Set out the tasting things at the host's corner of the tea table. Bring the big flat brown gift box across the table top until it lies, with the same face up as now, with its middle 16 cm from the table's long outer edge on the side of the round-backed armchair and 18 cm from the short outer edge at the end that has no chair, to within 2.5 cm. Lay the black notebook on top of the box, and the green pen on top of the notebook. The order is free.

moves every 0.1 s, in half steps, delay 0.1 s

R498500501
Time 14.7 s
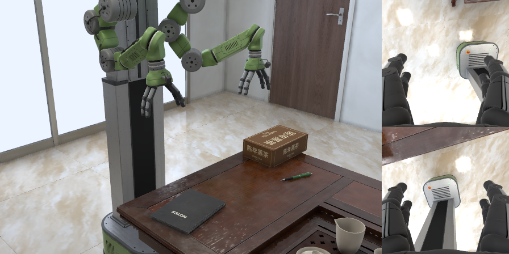C522 R474632629512599497415509448126t518426647i518574647m482574647r482426647e421599686 L574645735503600492420498440126t518574647i518426647m482426647r482574647e501612743

L498500501
Re502510496
R499498498e507518493 L500498500t500498500i500502500m500502500r500498500e500500500
R507494481495506496500 L510484486498512497500t500493500i500507500m500507500r500493500
R516490459491514494500 L524466470497526495500t500488500i500512500m500512500r500488500
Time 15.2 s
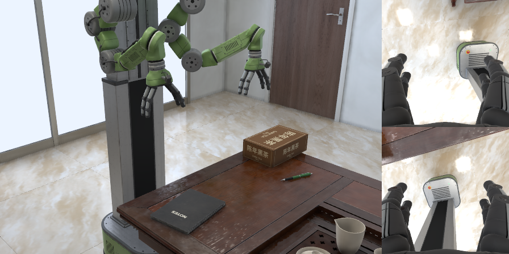C522 R474632629512599497415509448126t518426647i518574647m482574647r482426647e422602684 L574645735503600492420498440126t518573647i518427647m482427647r482573647e501612743

R524486434489524490500 L540450451495540492500t500489500i500511500m500511500r500489500e538460497
R531484416488530489500 L551440439492552491500t500491500i500505500m500505500r500495500
R534480405488536489500 L555432434490558488500i500504500m500504500r500496500
R534478402490538492500 L557430433490558488500t500501501i500509501m500509501r500491501
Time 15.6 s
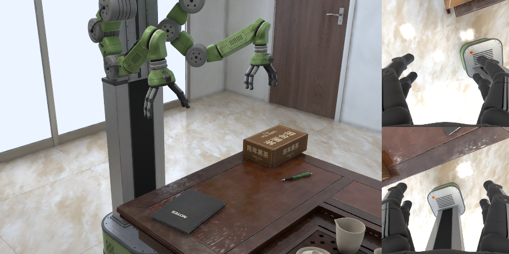C522 R480629614517598487408511463126t518426647i518574647m482574647r482426647e430606675 L583635724505599486405500468105t518559647i518439647m482439647r482561647e511604741

R532474401494540494500 L557426433490558488500t500506500i500500499m500500499r500500499
R529474401500540496500 L557428433490558488500t500500499i500501500m500501500r500499500
R529472401503542498500 L555428434491558487500t500491501i500512501m500512501r500488501
R528470399506542501500 L557428433490558488500t500498500i500500499m500500499r500500499
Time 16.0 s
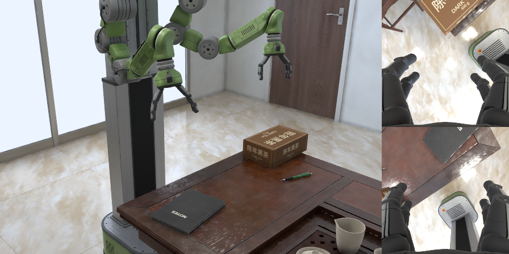C522 R487624594516597480401514490126t518426647i518574647m482574647r482426647e441603658 L595620710506597477401508509103t518561647i518442647m482442647r482558647e526593737

R526470400508544502500 L557428433490558488500t500499499i500498499m500498499r500502499
R525470398511546502500 L555428434489558486500t500502499i500493499m500493499r500507499
R525470398514546503500 L553430435490556488500
R525468398514546503500 L551432439490554488500
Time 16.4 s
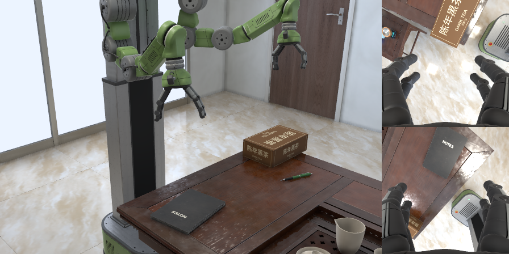C522 R492619573508598484403511522126t518426647i518574647m482574647r482426647e453592637 L607606696502595469414518548099t518558647i518442647m482442647r482558647e541581732

R523470402517546504500 L544444450491546489500
R519470407517544504500e528460437 L533458462494534490500e539446482
R514474425516536502500 L518474479497518495500
R509478444514528503500 L504486495498506497500
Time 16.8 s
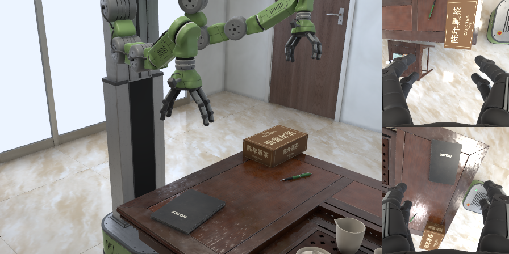C522 R497613553501600495415504552126t518426647i518574647m482574647r482426647e462578617 L615596685498594465433525570100t518558647i518442647m482442647r482558647e550570728

R502484470508516502500
hold
hold
R498500504
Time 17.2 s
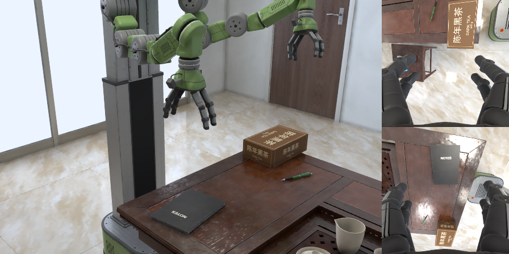C522 R498611547500600501420499560126t518426647i518574647m482574647r482426647e463573612 L615595685498593464434526570100t518558647i518442647m482442647r482558647e550570728

L498500501
hold
R498502501 L497502499
R498510504e502512499 L498508501e503510498
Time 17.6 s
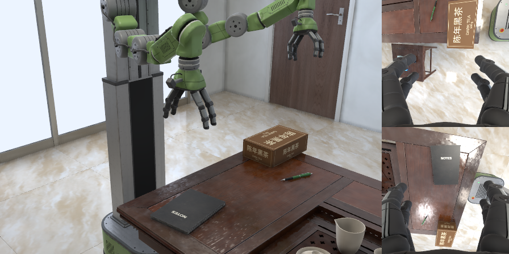C522 R498611547500600500420500560126t518426647i518574647m482574647r482426647e464574612 L616595685499593464434526570100t518558647i518442647m482442647r482558647e550570728

R498518504e502522499 L497518502e503520498
R498528504e502530499 L497528502e503530498
R498534501e503536498 L498536501e503538498
R498544501e502544499 L498544501e503544498
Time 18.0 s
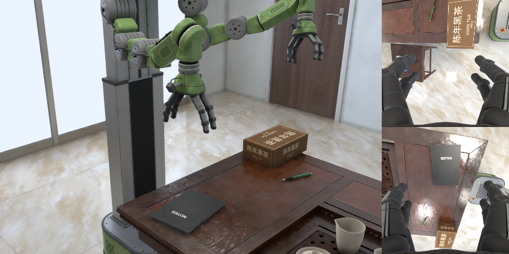C522 R498616548500600500420500560126t518426647i518574647m482574647r482426647e464580612 L615600685499593464434526570100t518558647i518442647m482442647r482558647e550576728

R498550501e502550499 L498552501e503552498
R497554502e502554499 L497554502e502554499
R497552502e502552499 L497552502e503552498
R498546504e502548499 L497546502e503548498
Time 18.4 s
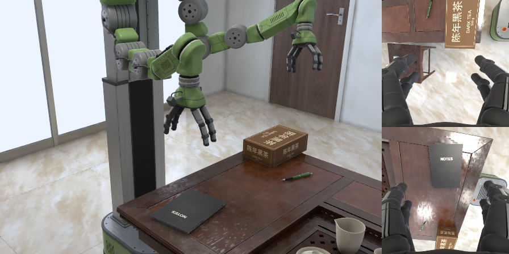C522 R498625547500600500420500560126t518426647i518574647m482574647r482426647e464588612 L615609685499593464434526570100t518558647i518442647m482442647r482558647e549584728

R498542504e502544499 L498542501e505544497
R497542502e502544499 L498542501e503544498
R498544501e502544499 L498544501e503546498
R498540501e503544498 L497542502e503544498
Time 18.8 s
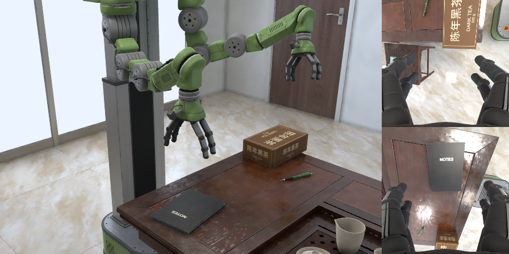C522 R498635548500600500420500560126t518426647i518574647m482574647r482426647e463597612 L615619685499593464434526570100t518558647i518442647m482442647r482558647e550593728

R498542501e502544499 L498542501e503544498
R497540502e502544499 L499540503e503542498
R498544504e502546499 L498544501e503546498
R498544504e502546499 L497544502e503546498
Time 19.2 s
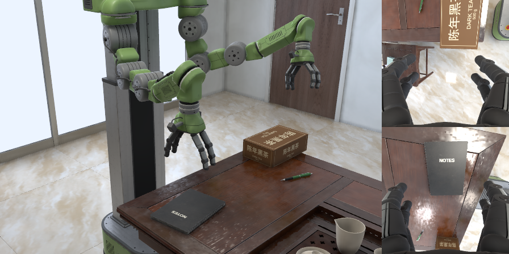C522 R498645547500600500420500560126t518426647i518574647m482574647r482426647e464609612 L616629685499593464434526570100t518558647i518442647m482442647r482558647e550605728

R499544503e502544499 L497544502e503546498
R498538501e502540499 L498540501e503542498
R498536501e502540499 L498538501e503540498
R497540502e502542499 L498540501e503542498
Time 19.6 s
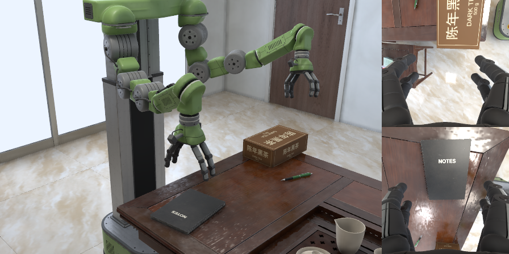C522 R498654548500600500420500560126t518426647i518574647m482574647r482426647e464618612 L615638685499593464434526570100t518558647i518442647m482442647r482558647e550614728

R497540502e502542499 L497540502e503542498
R498540501e502542499 L498540501e503540498
R498540501e502542499 L498538501e503540498
R499540503e502542499 L498540501e503542498
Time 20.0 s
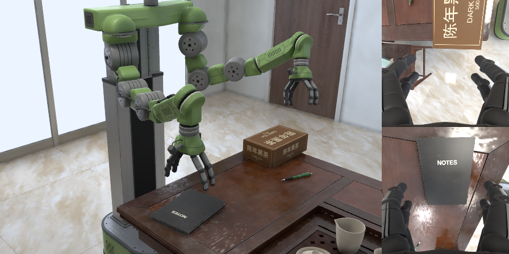C522 R498662547500600500420500560126t518426647i518574647m482574647r482426647e464624612 L615646685499593464434526570100t518558647i518442647m482442647r482558647e550620728

R498540504e502542499 L498540501e503542498
R497540502e502542499 L498540501e503542498
R497540502e502542499 L497540502e502542499
R498538501e502540499 L497538502e502540499
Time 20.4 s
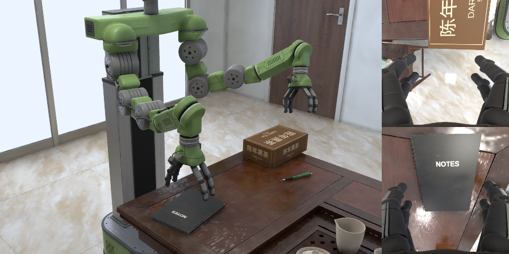C522 R498672548500600500420500560126t518426647i518574647m482574647r482426647e464635612 L615656685499593464434526570100t518558647i518442647m482442647r482558647e550631728

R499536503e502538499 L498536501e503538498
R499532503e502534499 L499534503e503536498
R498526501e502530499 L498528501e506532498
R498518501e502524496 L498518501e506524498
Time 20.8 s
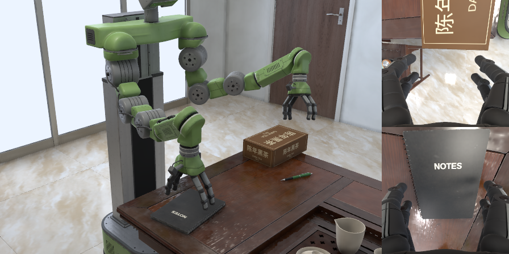C522 R498679548500600500420500560126t518426647i518574647m482574647r482426647e464642612 L615663685499593464434526570100t518558647i518442647m482442647r482558647e550638728

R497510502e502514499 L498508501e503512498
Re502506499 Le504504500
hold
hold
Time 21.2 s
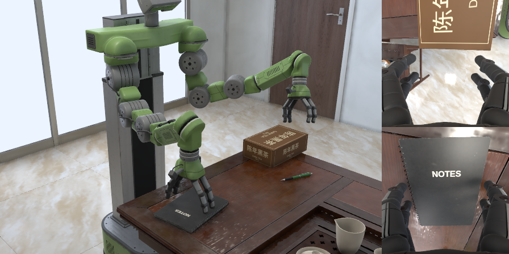C522 R498681548500600500420500560126t518426647i518574647m482574647r482426647e464644612 L615665685499593464434526570100t518558647i518442647m482442647r482558647e550640728

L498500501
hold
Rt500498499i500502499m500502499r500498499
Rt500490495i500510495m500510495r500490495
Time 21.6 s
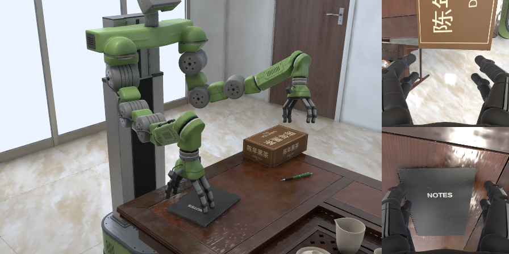C522 R498681548500600500420500560126t518426647i518574647m482574647r482426647e464644612 L615665685499593464434526570100t518558647i518442647m482442647r482558647e550640728

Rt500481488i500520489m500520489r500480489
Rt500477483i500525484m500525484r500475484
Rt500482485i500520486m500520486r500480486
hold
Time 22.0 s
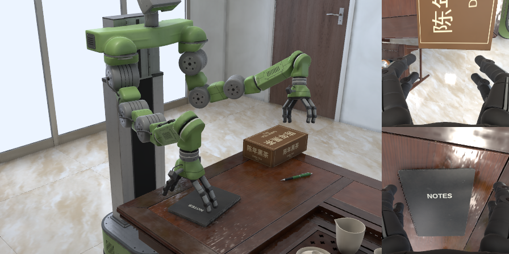C522 R498681548500600500420500560126t518409636i518591638m482591638r482409638e464644612 L615665685499593464434526570100t518558647i518442647m482442647r482558647e550640728

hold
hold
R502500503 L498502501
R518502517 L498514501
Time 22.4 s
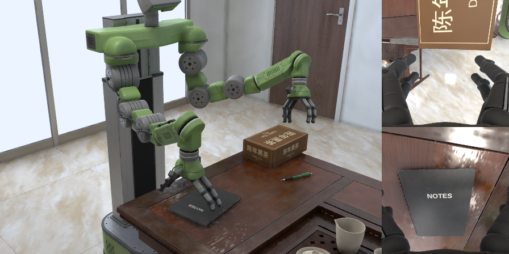C522 R498681548500600500420500560126t518399627i518602629m482602629r482398629e464644612 L615665685499593464434526570100t518558647i518442647m482442647r482558647e550640728

R537506531500502500500 L498530501
R549508540 L499540503
R550512541 L499542503
R542522535 L498540501
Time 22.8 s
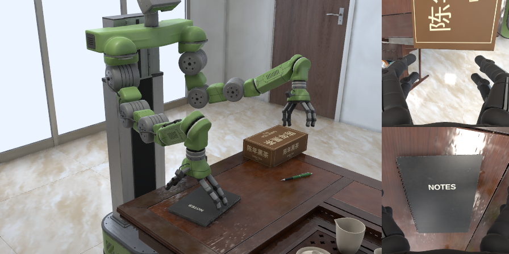C522 R506682553500600500421500561126t518399627i518602629m482602629r482398629e468646615 L616671685499593464434526570100t518558647i518442647m482442647r482558647e549646728

R528534525 L497540502
R512538511499500498500 L497538502
R502534503 L498532501
R498520501 L498518501
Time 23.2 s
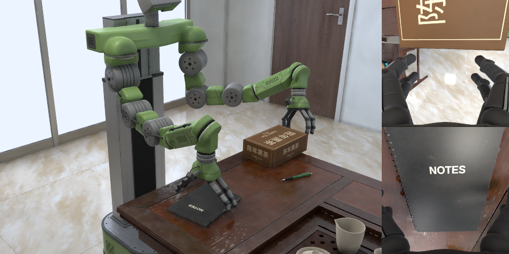C522 R511688557500600500421500561126t518399627i518602629m482602629r482398629e470651617 L616679685498593464434526570100t518558647i518442647m482442647r482558647e548650729

L498506501
hold
R497498502
hold
hold
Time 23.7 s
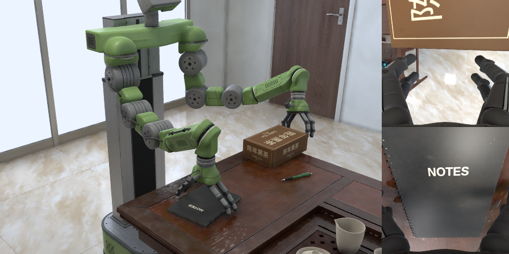C522 R511691557500600500421500561126t518399627i518602629m482602629r482398629e469653618 L616681685499593464434526570100t518558647i518442647m482442647r482558647e548652729

R497498502
R495498503 L496496500
hold
hold
hold
